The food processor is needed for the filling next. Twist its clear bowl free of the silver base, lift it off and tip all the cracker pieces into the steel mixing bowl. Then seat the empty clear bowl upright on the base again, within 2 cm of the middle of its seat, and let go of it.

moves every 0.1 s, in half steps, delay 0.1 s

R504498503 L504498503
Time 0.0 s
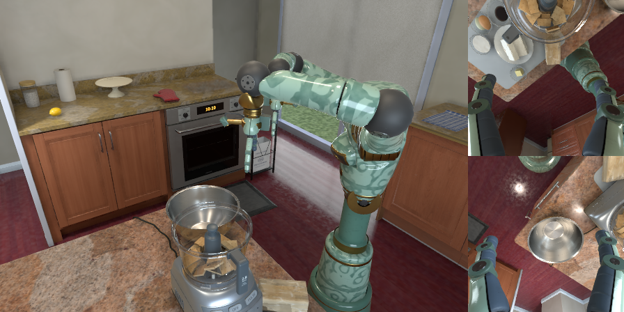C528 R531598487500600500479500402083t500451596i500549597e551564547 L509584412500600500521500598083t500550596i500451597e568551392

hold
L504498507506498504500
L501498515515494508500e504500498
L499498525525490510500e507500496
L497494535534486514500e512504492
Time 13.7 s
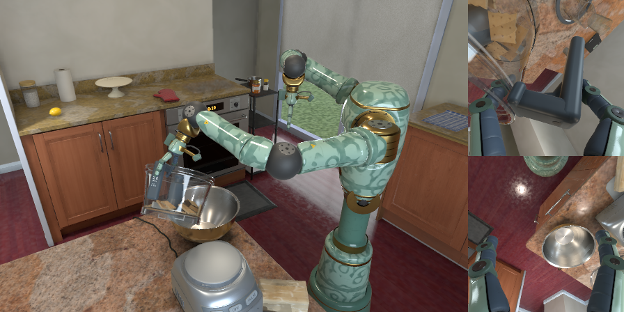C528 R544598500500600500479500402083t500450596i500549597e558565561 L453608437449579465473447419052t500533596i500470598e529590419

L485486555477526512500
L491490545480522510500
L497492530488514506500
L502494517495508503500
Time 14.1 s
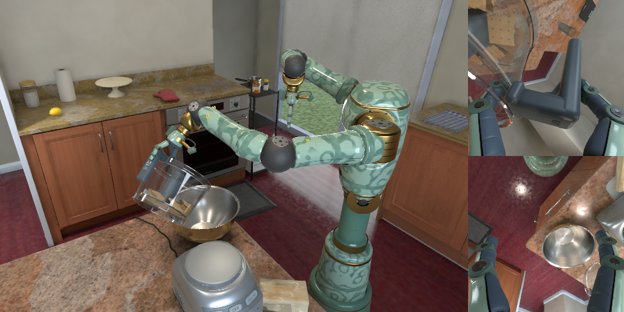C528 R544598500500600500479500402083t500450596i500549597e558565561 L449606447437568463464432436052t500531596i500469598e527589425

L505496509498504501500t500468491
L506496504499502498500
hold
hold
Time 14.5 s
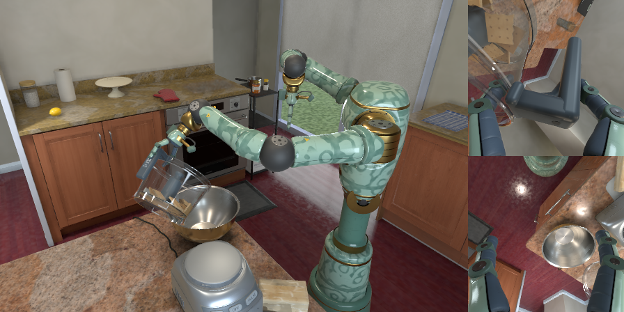C528 R544598500500600500479500402083t500450596i500549597e558565561 L449606449436567463463430439052t500531596i500468598e526589427

hold
hold
L506494499
hold
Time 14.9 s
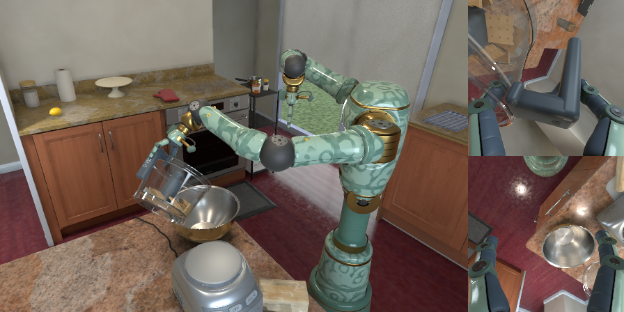C528 R544598500500600500479500402083t500450596i500549597e558565561 L449606449436567463463430439052t500531596i500468598e526589427

hold
hold
L503494514496506502500
L498492528491512505500
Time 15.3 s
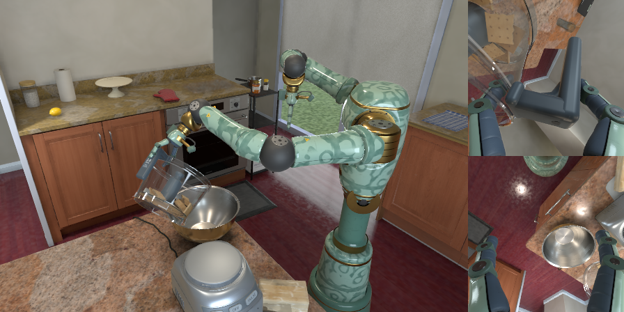C528 R544598500500600500479500402083t500450596i500549597e558565561 L449606449436567463462430439052t500531596i500468598e527589426

L497492542487518509500
L498492553484524513500
L502496557481528516500
L506498557482526518500
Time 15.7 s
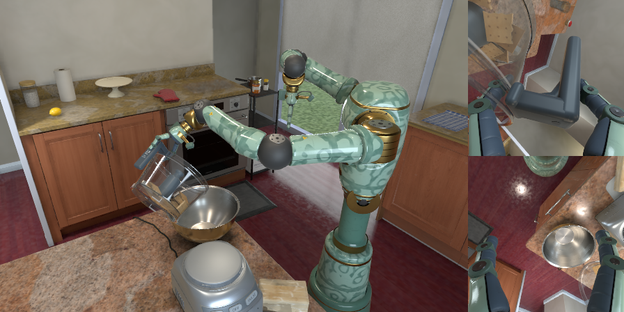C528 R544598500500600500479500402083t500450596i500549597e558565561 L447605458425558467460421454052t500531596i500468598e526590430

L510500555482526518500
L516502554483526520500t500469492i500547474
L523504554483526520500
L528506551484526522500
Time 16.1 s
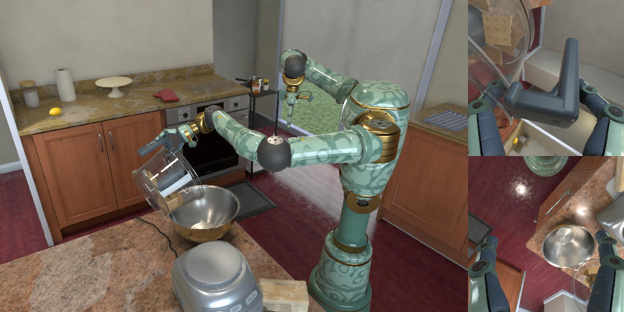C528 R544598500500600500479500402083t500450596i500549597e558565561 L448606470412542476465410473052t500530596i500467597e526592431

L532508546487526522500t500471492i500547474
L538510544487524522500
L542510539488524524500e502512495
L545508536488524526500e503510492
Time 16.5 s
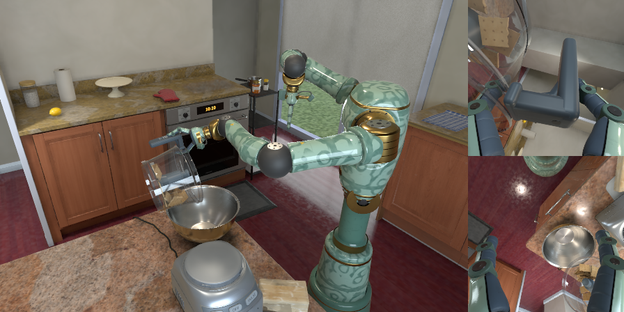C528 R544598500500600500479500402083t500450596i500549597e558565561 L455609481404525490477403489052t500529597i500466596e526595429

L548506532489522528500
L551506530489522528500
L553506525490522530500
L555506519491522531500
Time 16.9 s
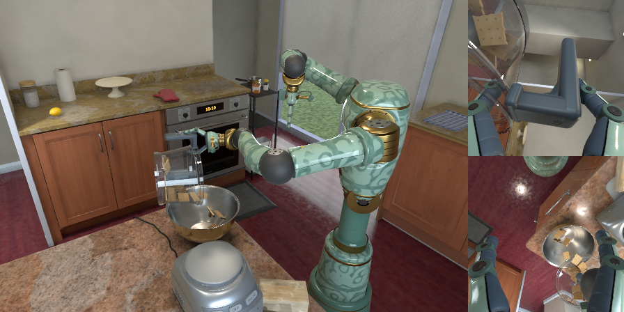C528 R544598500500600500479500402083t500450596i500549597e558565561 L465611488400505506495400499052t500530597i500467596e527598426

L559510515493520530500
L560510512494520532500
L560514508495520534500
L560518503495518534500i500546478
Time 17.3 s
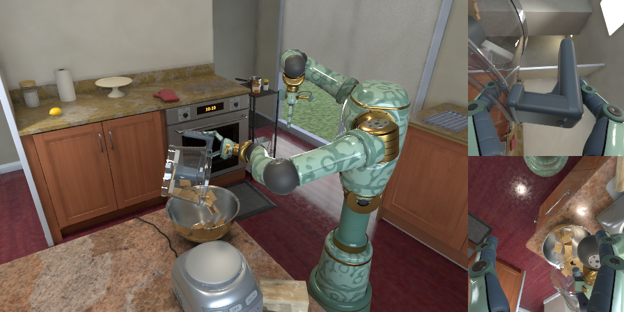C528 R544598500500600500479500402083t500450596i500549597e558565561 L477614491404483522518402503052t500530597i500467595e529603423

L561522501496516536500e508522494
L559524497498514537500e506522499
L555526497500512536500
L550528497499510534500
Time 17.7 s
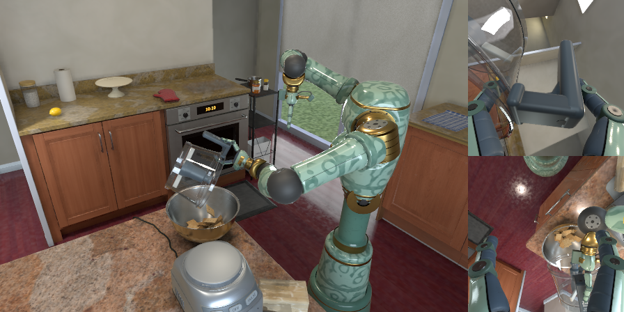C528 R544598500500600500479500402083t500450596i500549597e558565561 L490619491414462533541409502052t500530597i500467595e531608420

L539522498499506525500
L526512498500504518500
L513502500500502513500
hold
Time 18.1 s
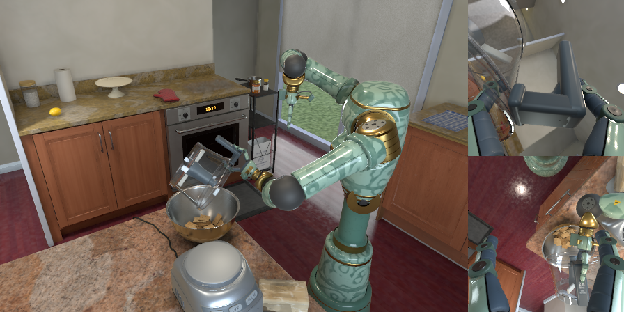C528 R544598500500600500479500402083t500450596i500549597e558565561 L497624491422450537554416500052t500530597i500468594e533613420

hold
hold
L503496501500500504500
L501494502
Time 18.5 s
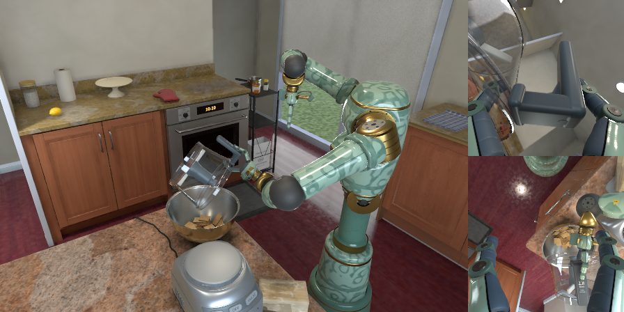C528 R544598500500600500479500402083t500450596i500549597e558565561 L497624491423449537555417500052t500530597i500468594e533614421

L492490502499496498500
L479482502500494491500
L456470502503490479500
L439458504503486467500
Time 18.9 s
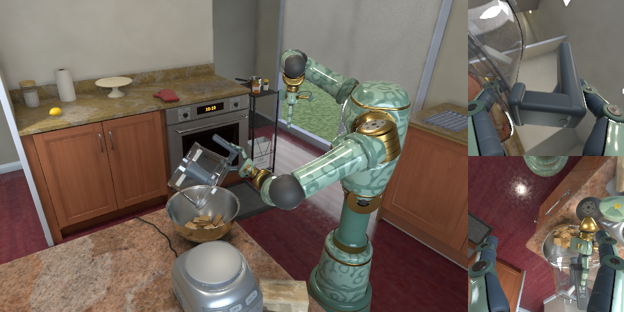C528 R544598500500600500479500402083t500450596i500549597e558565561 L493622491418454535549413502052t500530597i500468594e533613421

L431456501504482460500e484460508
L427458497506478459500e483460515
L426464490507476461500e485464519
L427470485510474462500
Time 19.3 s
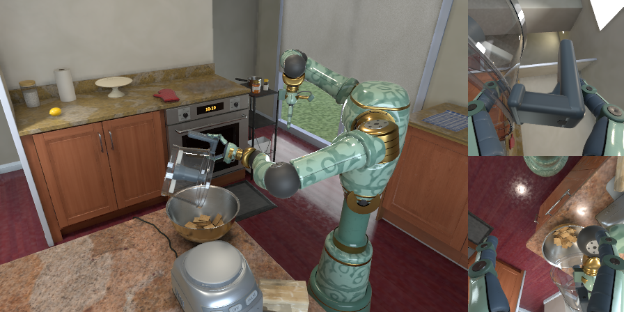C528 R544598500500600500479500402083t500450596i500549597e558565561 L477614490404482520519402503052t500530597i500468594e530605422

L429474475511472461500
L433476469512470462500
L440478461514468466500
L447478453517468467500t500470491i500547479
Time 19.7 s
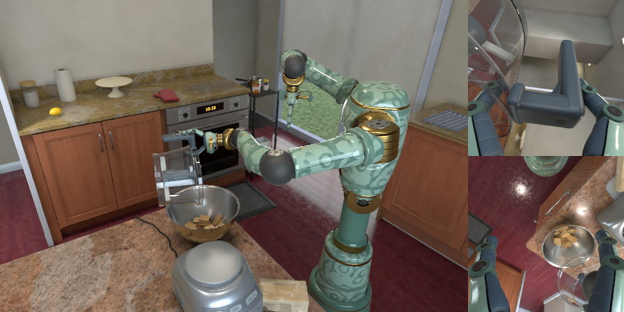C528 R544598500500600500479500402083t500450596i500549597e558565561 L461610484401512498488401495052t500530597i500468595e527598426

L454478445519468466500
L462480438520466468500
L471482434521464471500
L481486431525464474500i500548477
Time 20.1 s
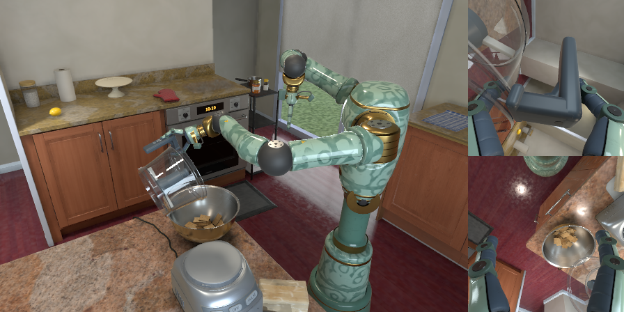C528 R544598500500600500479500402083t500450596i500549597e558565561 L450607471410538478468409475052t500530597i500467595e526594429

L493488428526464476500
L502492425526464476500
L511496425529464477500
L517500427531464478500
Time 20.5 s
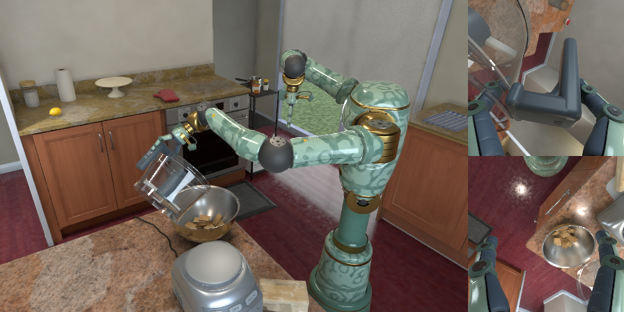C528 R544598500500600500479500402083t500450596i500549597e558565561 L448606455428560465462424448052t500530597i500467595e526591428

L524502427533464481500
L531504428534464483500
L535508428533464486500e514498461
L541510430535464489500
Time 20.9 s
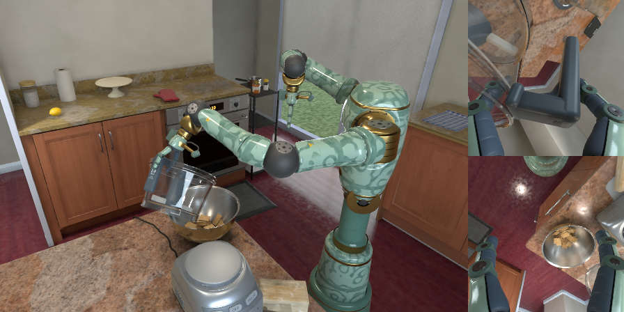C528 R544598500500600500479500402083t500450596i500549597e558565561 L453608438447578465471445422052t500531597i500468596e528591422

L549510433536464491500
L554514434537464493500
L559516434537464497500
L565516438536462500500
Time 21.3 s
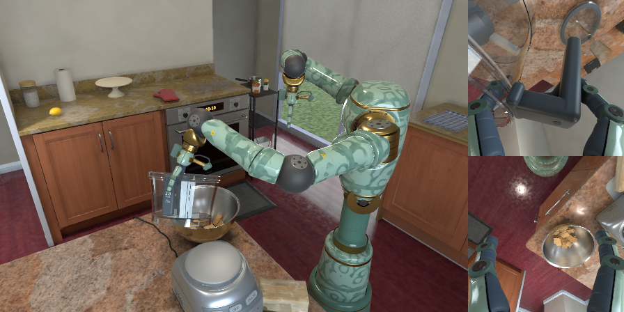C528 R544598500500600500479500402083t500450596i500549597e558565561 L464612423461588474492469405052t500532597i500469596e534593409

L570516442534462501500
L573518445533462503500
L576520451532460506500t500467490i500547475
L579522456531458509500
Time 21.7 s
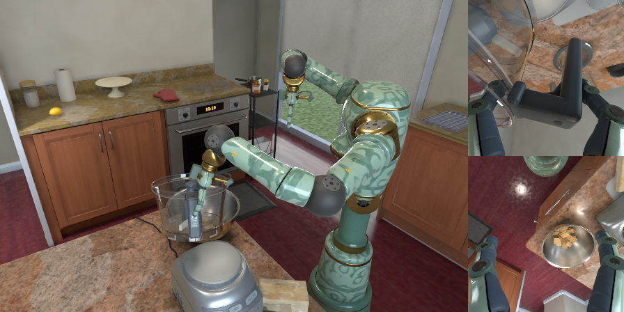C528 R544598500500600500479500402083t500450596i500549597e558565561 L478618410465593485521492403052t500533596i500470597e547596393

L580522464528456511500
L579522471526456512500
L577522479522454513500
L574524487520454512500
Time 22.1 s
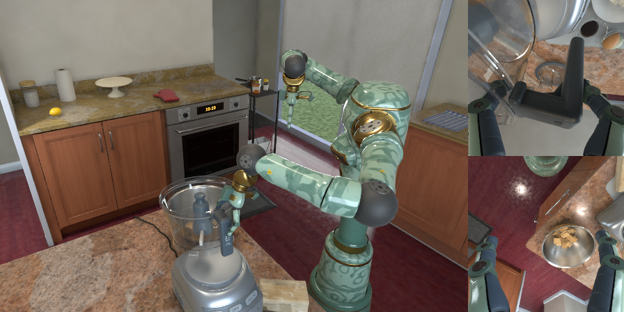C528 R544598500500600500479500402083t500450596i500549597e558565561 L495624402462592490551512415052t500533596i500471597e566592381

L567524495517456512500
L559520502514458511500
L547516505510464511500
L535512507506472508500e519494497
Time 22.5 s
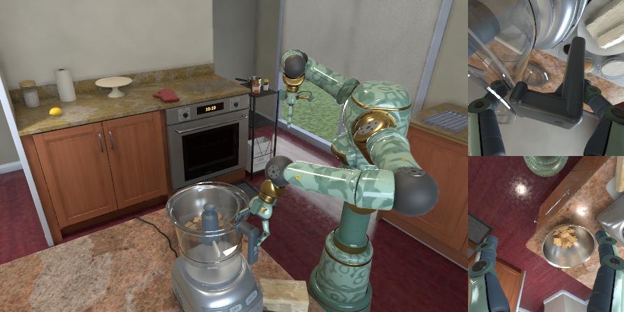C528 R544598500500600500479500402083t500450596i500549597e558565561 L508630401460590486574523437052t500534596i500471597e580582377

L523508506505482506500
L515502504504488504500
hold
L506496504503500505500
